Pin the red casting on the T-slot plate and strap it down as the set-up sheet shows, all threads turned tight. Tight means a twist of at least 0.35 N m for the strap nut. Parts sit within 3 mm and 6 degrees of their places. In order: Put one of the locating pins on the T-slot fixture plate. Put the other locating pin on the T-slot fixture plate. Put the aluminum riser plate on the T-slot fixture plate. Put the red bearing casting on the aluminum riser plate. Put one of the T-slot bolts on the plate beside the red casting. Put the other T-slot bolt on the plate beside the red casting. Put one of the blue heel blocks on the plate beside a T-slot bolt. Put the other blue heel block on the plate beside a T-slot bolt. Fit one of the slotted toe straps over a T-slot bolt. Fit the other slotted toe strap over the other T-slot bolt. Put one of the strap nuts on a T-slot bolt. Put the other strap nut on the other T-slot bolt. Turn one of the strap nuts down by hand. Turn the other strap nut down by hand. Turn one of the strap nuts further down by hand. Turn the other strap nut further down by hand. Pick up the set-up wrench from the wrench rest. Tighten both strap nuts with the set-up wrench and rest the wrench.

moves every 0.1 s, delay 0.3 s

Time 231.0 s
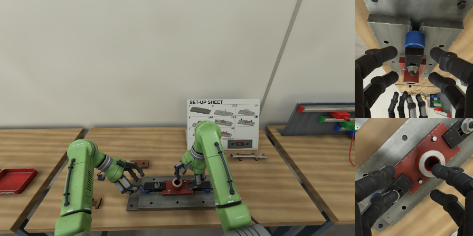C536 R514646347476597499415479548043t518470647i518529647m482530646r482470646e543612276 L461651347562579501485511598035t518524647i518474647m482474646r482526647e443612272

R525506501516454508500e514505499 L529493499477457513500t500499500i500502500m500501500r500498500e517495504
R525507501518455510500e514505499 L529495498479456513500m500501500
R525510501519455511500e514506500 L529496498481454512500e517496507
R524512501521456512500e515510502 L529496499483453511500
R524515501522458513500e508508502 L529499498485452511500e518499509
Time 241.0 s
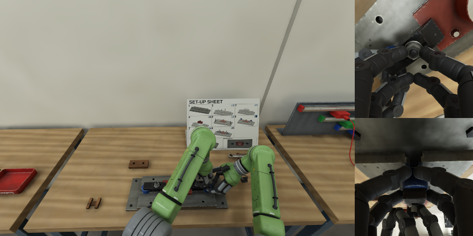C536 R537663349435576499501500400009t518487645i518512644m482522647r482480647e558624275 L525655351506600504439500579012t519513647i518485647m482494644r482507644e482616287

Ri500483491r500531485 L498499491500558500500i501514495
Rt500504499i500494498m500477491r500523491 L496499491500558500500
Rt500497502i500504503m500487496r500513496 L494499491500558500500i501514495
Rt500492503i500512505m500495499r500505499 L493499492500557500500
Ri500511504 L491499495500557500500
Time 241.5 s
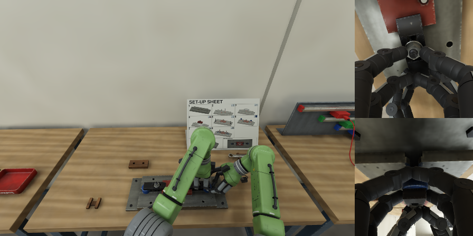C536 R537663349435576499502500400000t518493642i518504641m482521646r482481646e558624275 L526655346506600496551500586012t519513647i518485647m482493644r482506644e482618287

Rt500498501i500504501m500489497r500510497 L491499497500554500500t499493497i501510496m500503498r500497498
Rt500510496i500487494m500478491r500522491 L494499498500534500500t500498499i500503499m500501500r500499500
Rt500518492i500475487m500468485r500532485 L497499499500512500500t500501500i500499500m500499500r500501500
Lt500501500i500499500m500499500r500502500
Rt500507496i500489494m500472488r500527487 Lt500502500i500498500m500498500r500502500
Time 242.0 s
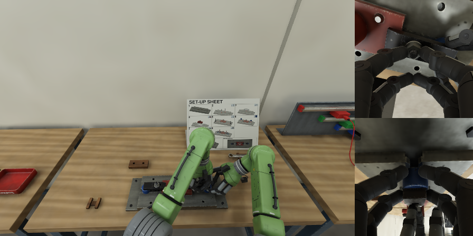C536 R537663349435576499501500400010t518487645i518513644m482521647r482480647e558624275 L522655344501600493599500513012t519513647i518485647m482493644r482506644e482617287

Rt500500499i500499499m500482493r500518493 Lt500502500i500498500m500497500r500503500
Rt500493503i500509504m500492498r500507498 Lt500506500i500495500m500493501r500508501
Rt500491503i500511505m500495499r500505499 Lm500490502r500510502
Rt500493503i500510504 Lm500491502r500510502
Rt500504498i500495498m500483494r500516494 Li500499500m500493502
